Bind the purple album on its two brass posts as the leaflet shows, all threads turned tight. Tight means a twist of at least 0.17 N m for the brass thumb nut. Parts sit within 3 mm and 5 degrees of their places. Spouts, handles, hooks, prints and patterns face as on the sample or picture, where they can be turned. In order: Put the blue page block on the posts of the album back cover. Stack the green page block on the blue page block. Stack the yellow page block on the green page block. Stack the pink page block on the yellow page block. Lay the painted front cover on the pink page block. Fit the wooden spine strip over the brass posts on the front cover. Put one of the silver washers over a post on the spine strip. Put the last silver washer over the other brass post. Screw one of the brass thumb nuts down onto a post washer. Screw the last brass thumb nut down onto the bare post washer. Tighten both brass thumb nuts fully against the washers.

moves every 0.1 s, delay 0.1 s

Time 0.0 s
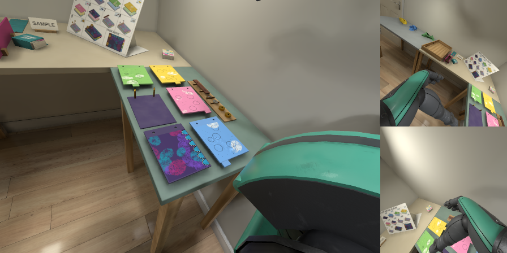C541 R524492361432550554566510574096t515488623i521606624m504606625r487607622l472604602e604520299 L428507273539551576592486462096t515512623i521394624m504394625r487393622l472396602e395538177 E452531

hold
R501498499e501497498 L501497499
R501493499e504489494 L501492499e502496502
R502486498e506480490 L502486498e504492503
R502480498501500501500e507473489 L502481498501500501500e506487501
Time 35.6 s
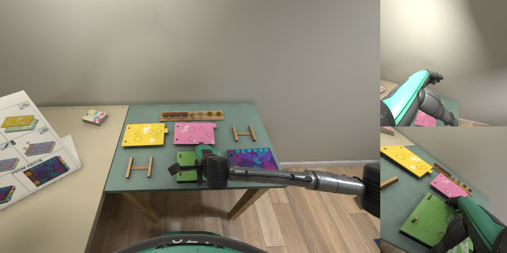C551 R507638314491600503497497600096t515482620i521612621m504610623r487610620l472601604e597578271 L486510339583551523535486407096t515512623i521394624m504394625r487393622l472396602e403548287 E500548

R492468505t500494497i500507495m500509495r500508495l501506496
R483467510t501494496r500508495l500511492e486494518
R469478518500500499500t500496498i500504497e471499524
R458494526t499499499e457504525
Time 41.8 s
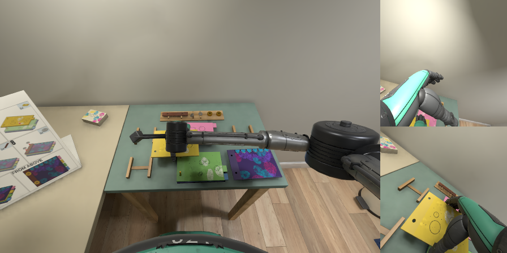C551 R490626327495600503497497600096t515484621i522610621m504608625r488609620l472602603e579570288 L486510339583551523535486407096t515512623i521394624m504394625r487393622l472396602e403548287 E500548

R548501473e547494480
R547502473499501499500e545493477
R543503475t499511503r500496501e540492476
R530507483e527495482
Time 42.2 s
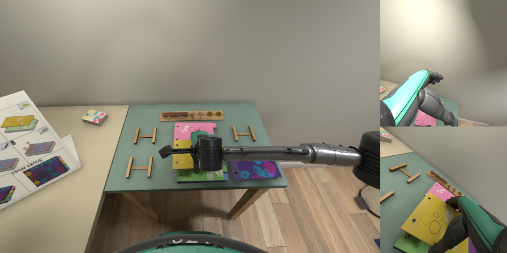C551 R509627317495600503497497600096t515484621i522610621m504608625r488609620l472602603e597567279 L486510339583551523535486407096t515512623i521394624m504394625r487393622l472396602e403548287 E500548

R516512491
R506510496
hold
hold
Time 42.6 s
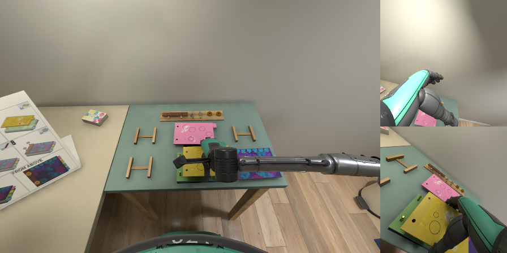C551 R513630315496600502497498600096t515483621i522610622m504607625r488609620l472602604e600567276 L486510339583551523535486407096t515512623i521394624m504394625r487393622l472396602e403548287 E500548

hold
hold
R494501500500499501500t500511502i499494502r500497501
R488502500500499502500
R486502500499498502500
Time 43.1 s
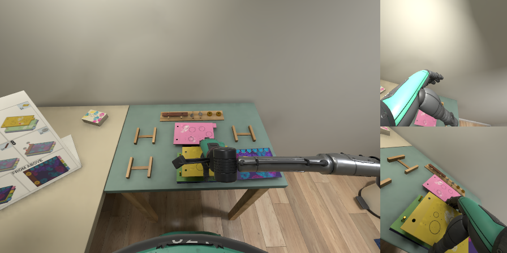C551 R510631315494600502496498600096t517485621i521611621m504608625r487609620l472602604e599568277 L486510339583551523535486407096t515512623i521394624m504394625r487393622l472396602e403548287 E500548

R487502500499498502500
R492501499t496509502i500491503m500490502r500495502
hold
R500501500
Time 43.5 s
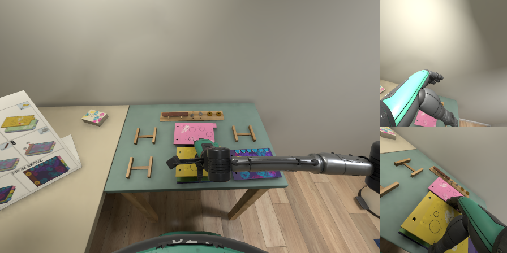C551 R507631314493600501495499600096t517484621i521611621m504607625r487609620l472602604e597569278 L486510339583551523535486407096t515512623i521394624m504394625r487393622l472396602e403548287 E500548

R500502500
R500504501i500493502m501492501r501494502
R500504501
R500503500
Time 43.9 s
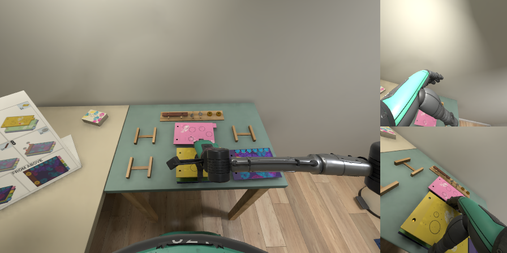C551 R507633315493600501495499600096t516484621i521610621m504607625r488608621l472602604e597570278 L486510339583551523535486407096t515512623i521394624m504394625r487393622l472396602e403548287 E500548

R500502500500500501500
R501504500499500504500
R502506501498500506500
R502506501496500505500
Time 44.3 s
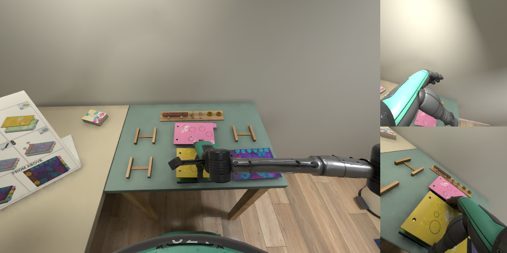C551 R507635315488599499495500600096t516484621i521610621m504607625r488608621l472602604e598570276 L486510339583551523535486407096t515512623i521394624m504394625r487393622l472396602e403548287 E500548

R501504501495500502500
R500503501497501499500
R500503500501501498500
R499508499504500496500e493503504
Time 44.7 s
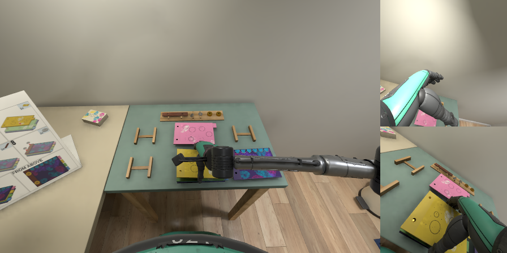C551 R507636315487599496495503600096t516484621i521610621m504607625r488608621l472602603e598570276 L486510339583551523535486407096t515512623i521394624m504394625r487393622l472396602e403548287 E500548

R499511498505500495500
R499509499504500496500
hold
hold
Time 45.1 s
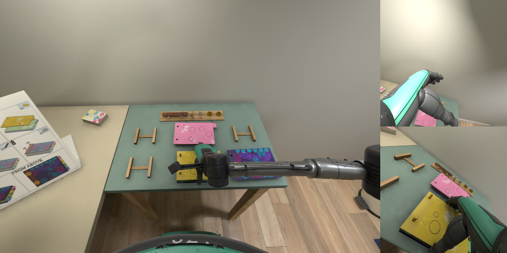C551 R507639315492600502495498600096t516484621i521610621m504608625r488608621l472602604e596572277 L486510339583551523535486407096t515512623i521394624m504394625r487393622l472396602e403548287 E500548

hold
R500501500t497508502i500495502m500493501r500495501
Rt499503501i500498501m500498501r500498501
R500499500t500499500i500501500m500501500r500501500
R500497500t500499499i500501499m500501499r500502499l500502499
R500489500t500498499i500502499m500502499r500502499l500503498
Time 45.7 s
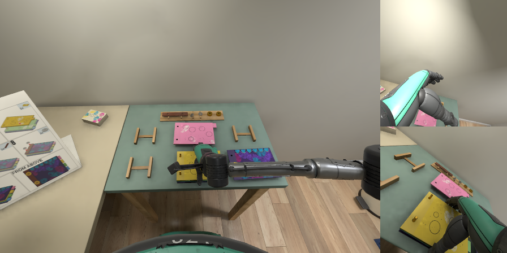C551 R507638315492600501495498600096t516481620i521611621m504609625r487610621l472602603e596572277 L486510339583551523535486407096t515512623i521394624m504394625r487393622l472396602e403548287 E500548

R500480500t500498498i500503498m500503498r500503498l500503498
R499471504t500495497i500506496m500507496r500507495l501504497
R498467511t499494496i500507495m500509493r500507495l500510493
R496477527500501499500t498496497r500507495e493488513
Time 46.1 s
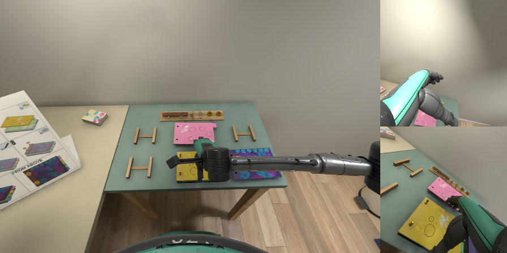C551 R507628317492600502495498600096t516477618i521617617m504615621r487616616l473606601e597568279 L486510339583551523535486407096t515512623i521394624m504394625r487393622l472396602e403548287 E500548

R494492541500503499500t497498498i500502499m500504497e485492516
R492501548500503499500t500499499l499504496e480496517
R491503549500503499500l499504497e479498515
R492503549t501500500e477498514
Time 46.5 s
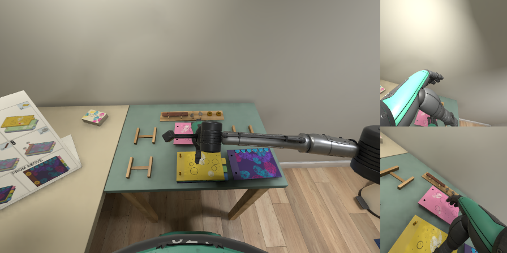C551 R504627335494600501499499600096t515475616i521619616m504619618r487620614l472613596e590566285 L486510339583551523535486407096t515512623i521394624m504394625r487393622l472396602e403548287 E500548

R493503546501503499500e477498512
R495503536e481499510
R496502525
R498501513
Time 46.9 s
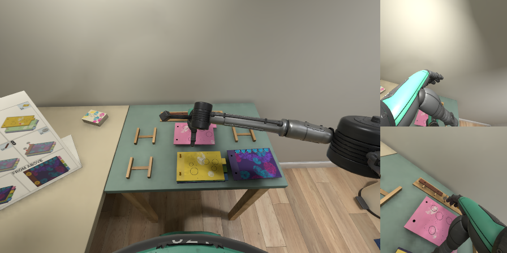C551 R501628351495600502501498600096t515475616i521619616m504619618r487620614l472615594e582565289 L486510339583551523535486407096t515512623i521394624m504394625r487393622l472396602e403548287 E500548

hold
hold
R501500499500501500500
hold
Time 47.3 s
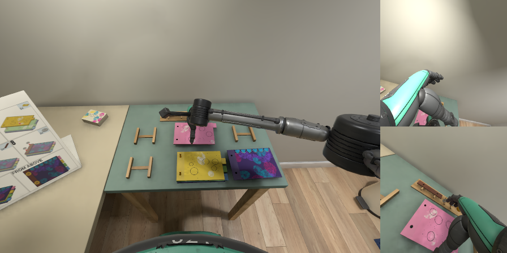C551 R501628351495600502502498600096t515475616i521619616m504619618r487620614l472615594e581565290 L486510339583551523535486407096t515512623i521394624m504394625r487393622l472396602e403548287 E500548

hold
hold
R501508499t500502501m500499500r500497502l500498501
R503517499t500504502i500498501m500498501
R503522499t500501501m500497502r500498501
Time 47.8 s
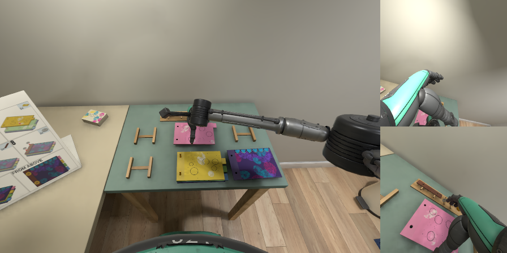C551 R502630351495600502502498600096t515476616i521619616m504619618r487619614l472613596e581567289 L486510339583551523535486407096t515512623i521394624m504394625r487393622l472396602e403548287 E500548

R502520500t500502501i500499500m500499500r500499501
R500517499t500505502i500497501m500498500
R500512500t500499500i500500501m500499501
R500506500t501500500i500501500m500500501
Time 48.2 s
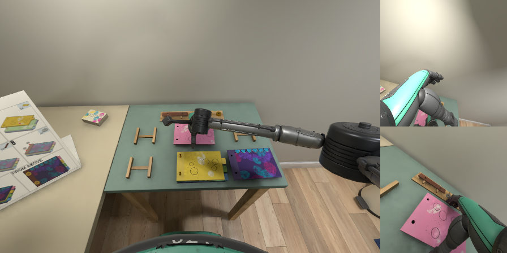C551 R502638351495600502502498600096t515480618i521616617m504617618r487617616l473611598e580570288 L486510339583551523535486407096t515512623i521394624m504394625r487393622l472396602e403548287 E500548

Rt500505502i500499501m500498501
R500500500t501500500i500499500m500499500
Rt500498499i500499501m499500500
Rt500499500i500499501m500499502r500497502l499492505
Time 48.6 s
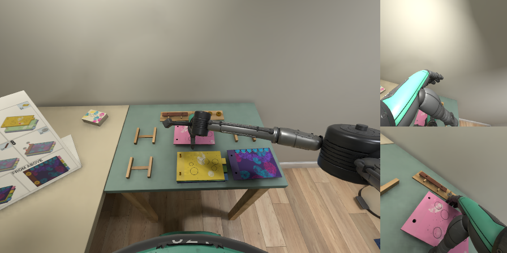C551 R502639351495600502502498600096t515480619i521616618m504615619r487617616l473611598e579570288 L486510339583551523535486407096t515512623i521394624m504394625r487393622l472396602e403548287 E500548

Rt500503502i500497503m500496503r500495503l499491506
Ri500495503r500494503
Ri500494503m500494503r500494503l500496502
Rt500503502i500493504m500495503r500495503l500495502
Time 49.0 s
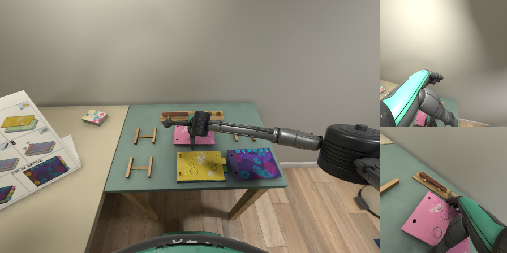C551 R502639351495600502502498600096t515482620i521612621m504611623r488611619l472599605e580570288 L486510339583551523535486407096t515512623i521394624m504394625r487393622l472396602e403548287 E500548

Rt500499500i500499501m500495503r500498501l500495502
Rm500495502r500501499l500495502
Rt500505501i500495502m500499500r500499500l499508496
Rt500512504i500492503m500499500
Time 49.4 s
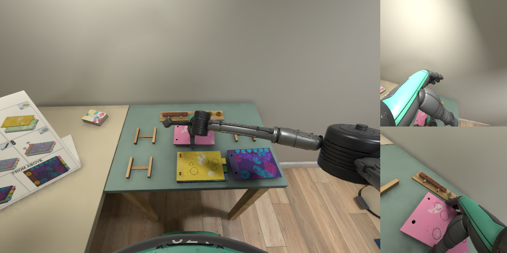C551 R502639351495600502502498600096t515480620i521611622m504607625r487610620l473591608e580570288 L486510339583551523535486407096t515512623i521394624m504394625r487393622l472396602e403548287 E500548

Rt500517505i500490504m500498500r500499500
Rt500519505i500488504m500496500r500499500
hold
Rt500516504
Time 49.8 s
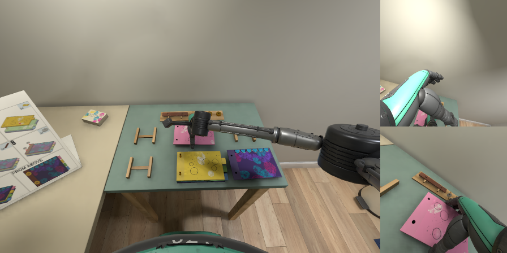C551 R502639351495600502502498600096t516484621i521611622m504608625r487610620l473598606e580570288 L486510339583551523535486407096t515512623i521394624m504394625r487393622l472396602e403548287 E500548

Rt499515503m500494501
hold
hold
R500499501
R500496501t498512503m500492501r500497501
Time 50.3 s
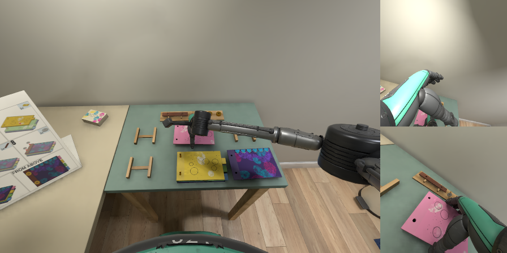C551 R502639351495600502502498600096t516486622i521613621m504610624r487611619l473598605e580570288 L486510339583551523535486407096t515512623i521394624m504394625r487393622l472396602e403548287 E500548

R500489500
R501480498e506490503
R502472492e511487503
R504470484500499500500t498514503m501494501
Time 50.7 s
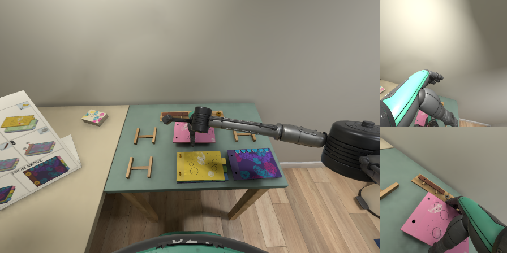C551 R503632350495600502502498600096t515483621i521611622m504608624r487610619l473598605e582567289 L486510339583551523535486407096t515512623i521394624m504394625r487393622l472396602e403548287 E500548

R509480469
R513492457500498500500
R515500449e527501483
R515501447e525501482
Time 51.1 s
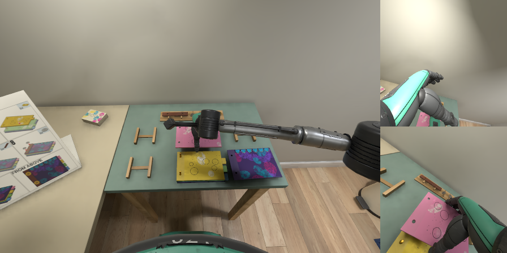C551 R507626334495600502500498600096t515484621i522611622m504609624r487610619l473598605e592566284 L486510339583551523535486407096t515512623i521394624m504394625r487393622l472396602e403548287 E500548

R515502448499499500500e523501482
R513504452499498500500m500493501r501496501e520502483
R509509467
R505513483
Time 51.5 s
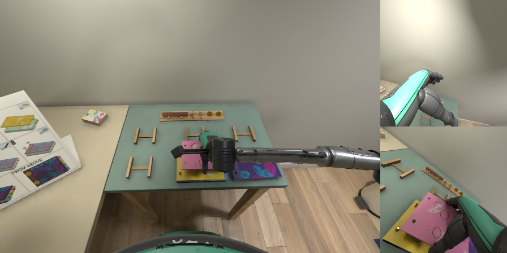C551 R512628316494600502498497600096t515484621i522611622m504609624r488610619l473599605e600566277 L486510339583551523535486407096t515512623i521394624m504394625r487393622l472396602e403548287 E500548

R502510494
hold
hold
hold
Rt499512502
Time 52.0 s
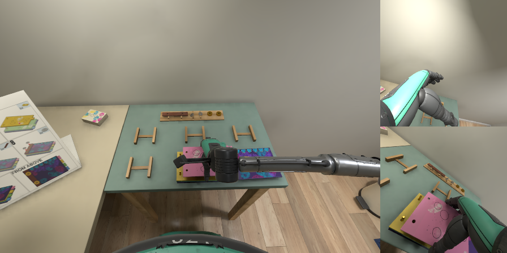C551 R513630315495600502498498600096t515484622i522611622m504609624r488610619l473599605e601567276 L486510339583551523535486407096t515512623i521394624m504394625r487393622l472396602e403548287 E500548

hold
hold
R500499501500499501500
R500498501500499503500
R496499500
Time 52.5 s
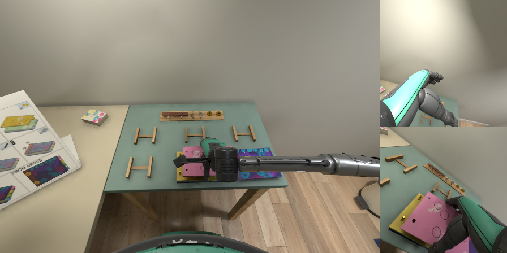C551 R513630315494600502497498600096t516485622i522612622m504609624r488610619l473599605e601567276 L486510339583551523535486407096t515512623i521394624m504394625r487393622l472396602e403548287 E500548

R490501499t497510502r500496502
R486502499
R486501499
R491501499i499486505r500494502
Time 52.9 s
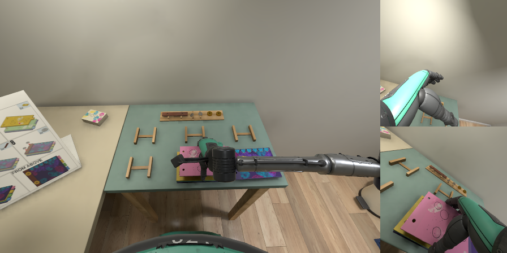C551 R508631315492600502497498600096t516485622i522612622m504609624r488610620l473599605e598569277 L486510339583551523535486407096t515512623i521394624m504394625r487393622l472396602e403548287 E500548

hold
R500501500
R500502500500499500500
R500504501
